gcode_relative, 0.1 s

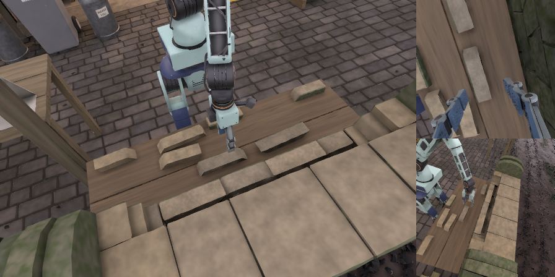R 456 -32 217, 1 1 -100, 100 -2 1, 72. Base. Camera 918 -203 919, -57 13 -81, 36 93 -10

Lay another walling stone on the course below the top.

G91 G1 X-12.3 Y-15.7 Z-13.4
